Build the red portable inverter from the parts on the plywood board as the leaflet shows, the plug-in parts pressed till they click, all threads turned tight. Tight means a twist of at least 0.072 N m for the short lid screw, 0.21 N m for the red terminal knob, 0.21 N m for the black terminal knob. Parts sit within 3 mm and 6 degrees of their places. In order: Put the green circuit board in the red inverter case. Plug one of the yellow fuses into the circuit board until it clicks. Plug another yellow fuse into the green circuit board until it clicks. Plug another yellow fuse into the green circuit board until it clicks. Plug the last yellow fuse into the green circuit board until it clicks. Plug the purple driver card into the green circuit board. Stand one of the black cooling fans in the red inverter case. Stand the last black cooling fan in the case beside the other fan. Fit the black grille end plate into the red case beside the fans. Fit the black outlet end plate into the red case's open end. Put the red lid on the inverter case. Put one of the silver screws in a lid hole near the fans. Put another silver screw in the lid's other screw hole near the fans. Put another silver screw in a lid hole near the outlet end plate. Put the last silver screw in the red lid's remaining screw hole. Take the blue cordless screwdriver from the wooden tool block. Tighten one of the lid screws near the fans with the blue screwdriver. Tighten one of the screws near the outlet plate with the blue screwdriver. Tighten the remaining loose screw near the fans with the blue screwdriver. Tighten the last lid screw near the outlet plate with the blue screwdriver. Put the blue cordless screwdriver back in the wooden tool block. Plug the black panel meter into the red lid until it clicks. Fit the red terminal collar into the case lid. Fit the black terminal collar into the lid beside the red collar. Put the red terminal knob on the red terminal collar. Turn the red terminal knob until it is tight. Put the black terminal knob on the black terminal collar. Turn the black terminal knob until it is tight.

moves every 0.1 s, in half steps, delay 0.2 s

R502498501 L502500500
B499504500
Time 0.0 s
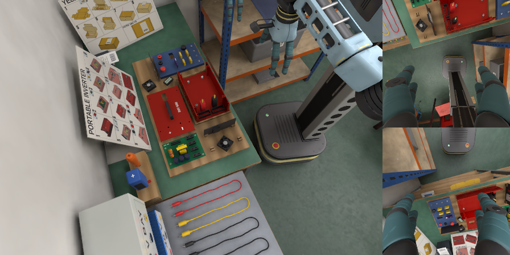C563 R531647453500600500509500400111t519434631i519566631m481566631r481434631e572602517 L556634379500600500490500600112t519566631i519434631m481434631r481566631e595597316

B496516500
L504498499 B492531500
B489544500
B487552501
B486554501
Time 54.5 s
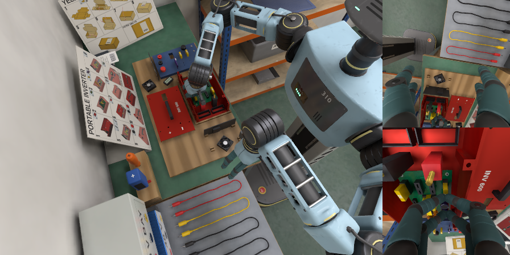C563 R490703395486593534406499465000t518493630i519504628m481506630r481495630e522648449 L532664304500600500413500450112t519566631i519434631m481434631r481566631e574627243

R502502501t500513494i500484492m500481489r500519489
R502492500i500483492m500480489r500520489
R502484500t500514493i500481490m500479487r500521487
R502476500i500480489m500478487r500522487
R504470501
R503464505500502500500t500509495i500487493m500485491r500515491
R501460512500508500500t500498499i500501499m500499498r500500498
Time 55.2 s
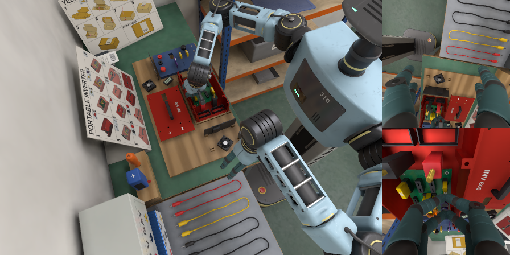C563 R490701395487593535406500465000t518494630i519504629m481505630r481495630e522647449 L531664303500600500414500450112t519566631i519434631m481434631r481566631e574627243

R493466522500532500500t500491501i500511502m500510501r500490501
R490476533502558500500t500490501i500512502m500511501r500489501e498484499
R486488545502578500500e501482504
R484494551502586500500e504482507
R485498555500588500500
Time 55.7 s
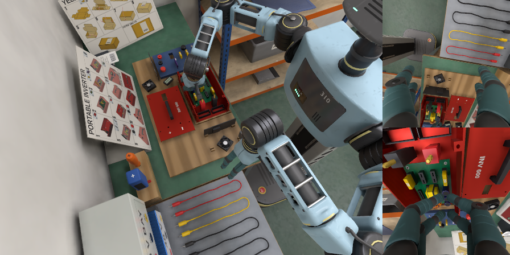C563 R489694399492593536402500479007t518487630i519511630m481512630r481489630e522645450 L531664304500600500413500450112t519566631i519434631m481434631r481566631e574626243

R485500555500588500500
R485500557500586500500
R485500557500586500500
R485498557500586502500
R485498557502586501500
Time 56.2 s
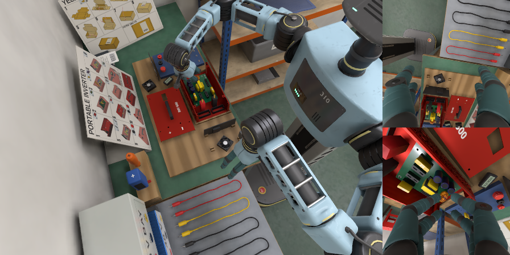C563 R486694410517593533410501543017t518483631i519516631m481517631r481484631e524643452 L531664304500600500413500450112t519566631i519434631m481434631r481566631e574627243

R485498557502586500500
R485500557502586500500
R485498557500586502500
R487500557500586502500
R487498557500586502500
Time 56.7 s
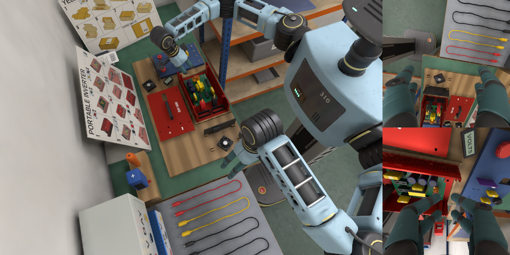C563 R483694422534593517454501589017t518483631i519516631m481517631r481484631e528643456 L531664304500600500413500450112t519566631i519434631m481434631r481566631e574627243

R489498556500586500500
R487498557500586500500
R489498556502586500500
R489498556502586501500
R489498556502586501500
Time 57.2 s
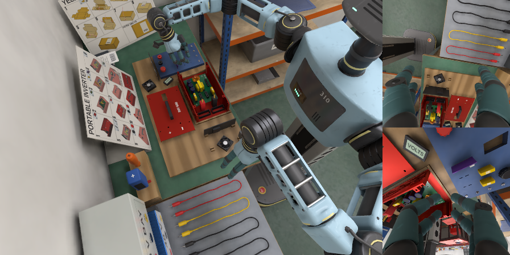C563 R480694434537593493518501598017t518483631i519516631m481517631r481484631e533643461 L531664304500600500413500450112t519566631i519434631m481434631r481566631e574627243

R489500556500586502500
R491500554500582500500
R495500536500558500500
hold
hold
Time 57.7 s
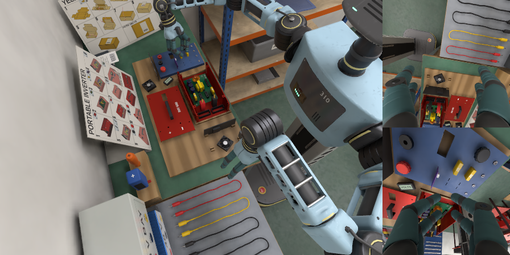C563 R476694447524593471577500564017t518483631i519516631m481517631r481484631e540642466 L531664304500600500413500450112t519566631i519434631m481434631r481566631e574627243

hold
hold
R501504512500528500500
R498512525500552500500
R497526530500550500500
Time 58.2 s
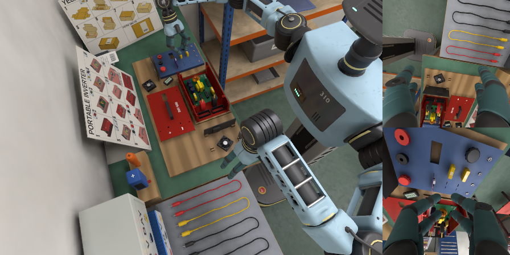C563 R476694448522593469582500558017t518483631i519516631m481517631r481484631e541642466 L531664304500600500414500450112t519566631i519434631m481434631r481566631e574627243

R498534523500528502500
R499534513
R499526504
R502514501
R504506501
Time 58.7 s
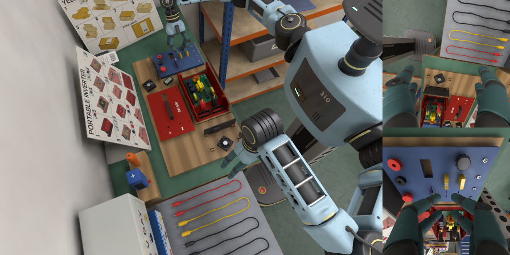C563 R475700453513593465593500536017t518483631i519516631m481517631r481484631e544642468 L531664304500600500413500450112t519566631i519434631m481434631r481566631e574627243

hold
hold
hold
R502514500
R504528501
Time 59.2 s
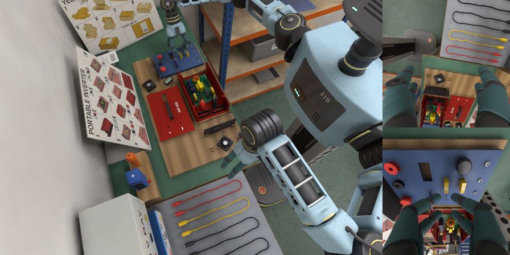C563 R475702454513593465593500536017t518483631i519516631m481517631r481484631e544642468 L531664304500600500413500450112t519566631i519434631m481434631r481566631e574627243

R504534501
R504528501
R504518499
R504510499t500504500i500496500m500496500r500504500
hold
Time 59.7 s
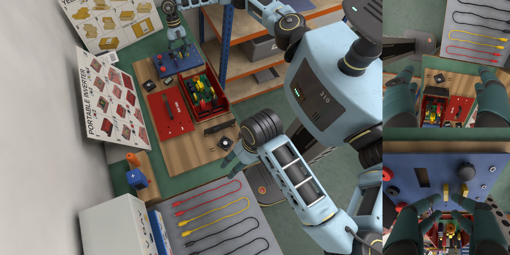C563 R475707454513593465593500536017t518483631i519516631m481517631r481484631e543643468 L531664304500600500413500450112t519566631i519434631m481434631r481566631e574627243

Ri500496500m500496500r500504500
Rt500504500i500496500m500496500r500504500
Rt500504500i500496500m500496500r500504500
Ri500496500m500496500r500504500
Rt500499500i500501500m500496500r500504500
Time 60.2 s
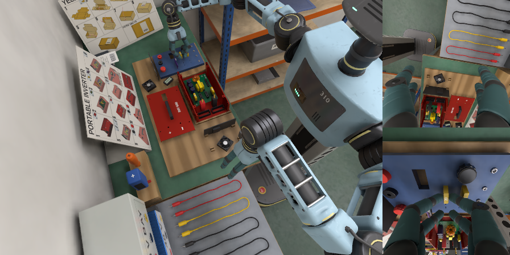C563 R475708454513593465593500536007t518488631i519512631m481512631r481488631e543643468 L531664304500600500413500450112t519566631i519434631m481434631r481566631e574627243

Rm500496500r500504500
Rm500496500r500504500
Rt500501500i500498500m500499500r500501500
Rt500507498i500489496m500492496r500508496
Rt500512495i500481492m500484491r500516491
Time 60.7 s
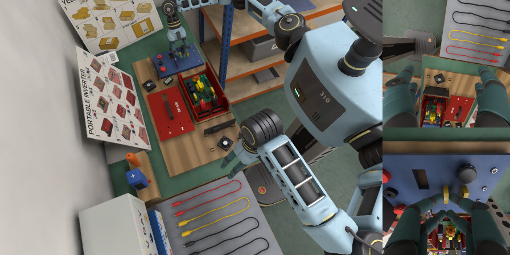C563 R475708454513593465593500536008t518487631i519512631m481507631r481493631e543643468 L531664304500600500413500450112t519566631i519434631m481434631r481566631e574627243

R502494500t500515493i500478488m500479488r500521488
R502472500i500479489
R503446497i500479489
R508418490
R512408483500496500500
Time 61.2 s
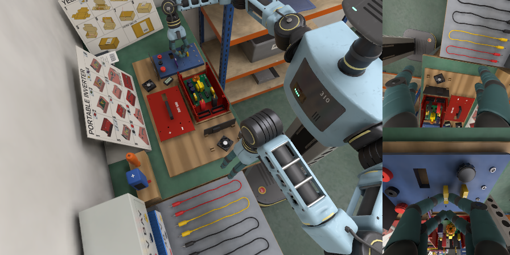C563 R475706454513593465593500536003t518490630i519509630m481505630r481495630e543643468 L531664304500600500413500450112t519566631i519434631m481434631r481566631e574627243

R516426473501472498500
R516452467500444498500
R519476460500422498500
R521488453500412500500
R526494448500410500500e471500483
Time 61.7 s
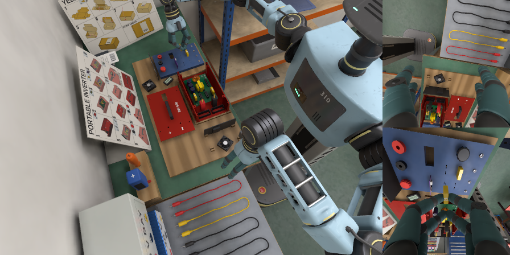C563 R478692450520593469585500553003t518490630i519509630m481505630r481495630e544641468 L531664304500600500413500450112t519566631i519434631m481434631r481566631e574627243

R528496448500410500500e473500484
R530498445500412498500e473500484
R530498445500412498500e476504485
R529498443500412498500e478502487
R529498443500410500500
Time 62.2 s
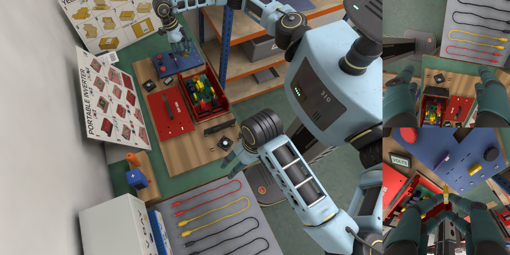C563 R483691439535593488534500594003t518490630i519509630m481505630r481495630e539641465 L531664304500600500414500450112t519566631i519434631m481434631r481566631e574626243

R531498443500410500500
R533498442500412500500
R533498444500412498500
R532498445500412498500
R532498445500412498500
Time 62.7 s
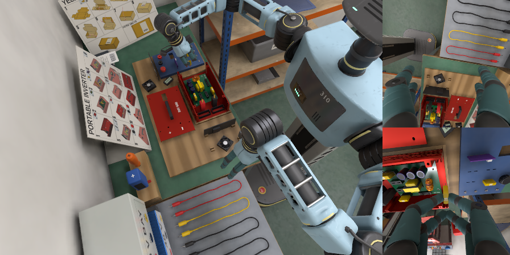C563 R490691427534593515462499592003t518490630i519509630m481505630r481495630e534642462 L531664304500600500413500450112t519566631i519434631m481434631r481566631e574626243

R532498445500412498500
R533498444500412498500
R533498444500412500500
R534498446498412500500
R532500447498412500500
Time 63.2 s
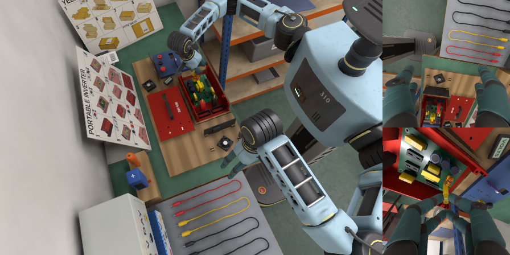C563 R495691416520593532416500554003t518490630i519509630m481505630r481495630e531642459 L531664304500600500413500450112t519566631i519434631m481434631r481566631e574626243

R533502451500412498500
R530504455500416498500e489496490
R521504470500442498500
hold
hold
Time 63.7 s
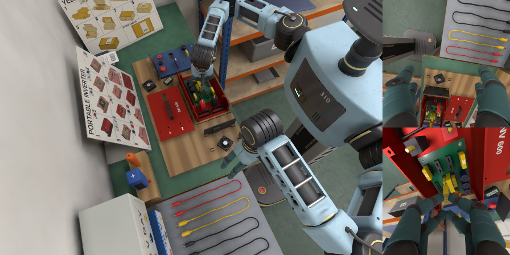C563 R501691406497593538400500492003t518490630i519509630m481505630r481495630e529643457 L531664304500600500413500450112t519566631i519434631m481434631r481566631e574626243

hold
R502498500
R502498500500500500500
R506504492500486500500
R514514480500464500500
R518528475500456500500
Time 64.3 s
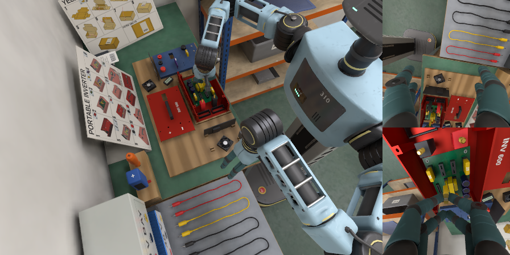C563 R501691405495593537401500485003t518490630i519509630m481505630r481495630e529642457 L531664304500600500413500450112t519566631i519434631m481434631r481566631e574627243

R517538477
R511540485500486500500
R506534492
R503522497
hold
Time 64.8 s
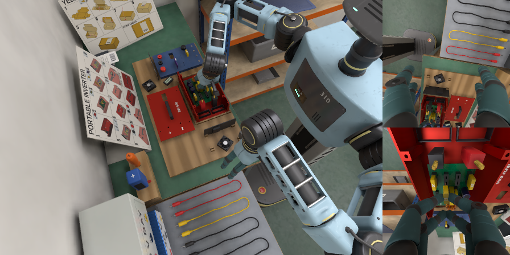C563 R503698401487593535407500465003t518490630i519509630m481505630r481495630e528645456 L531664304500600500413500450112t519566631i519434631m481434631r481566631e574627243

R502504500
hold
hold
hold
hold
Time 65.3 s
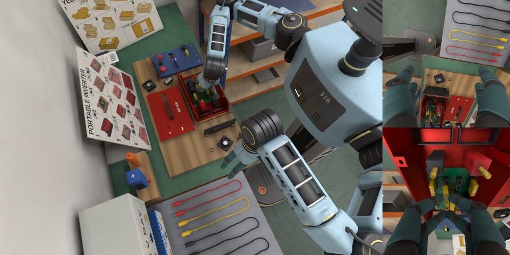C563 R504700400487593535407500464003t518490630i519509630m481505630r481495630e528645456 L531664304500600500413500450112t519566631i519434631m481434631r481566631e574627243

hold
R504500499499500502500
R504502499499500504500
R504506499500502506500
R502506500500502506500
R502506500
R502506500
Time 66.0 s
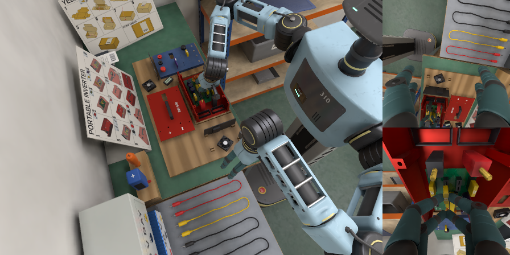C563 R504701400485592535406497465003t518490630i519509630m481505630r481495630e528646456 L531664304500600500413500450112t519566631i519434631m481434631r481566631e574627243

R502506500
R502506500
R502506500
R502506500
hold
